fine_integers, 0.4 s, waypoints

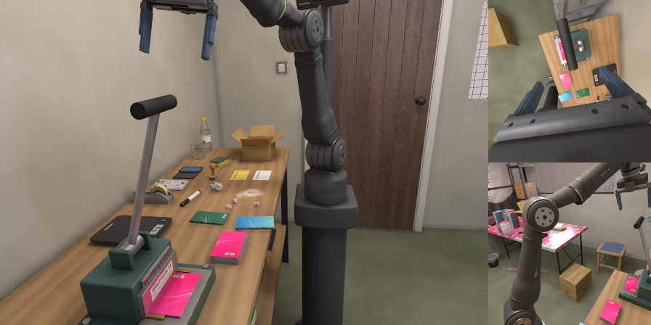R 521 -298 1367, 21 -17 -96, 0 -99 17, 109. Camera 1073 -52 1333, -93 -22 -31, -21 98 -6
52089,-29783,136749,29541,228,3125,10917

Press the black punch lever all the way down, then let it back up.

done
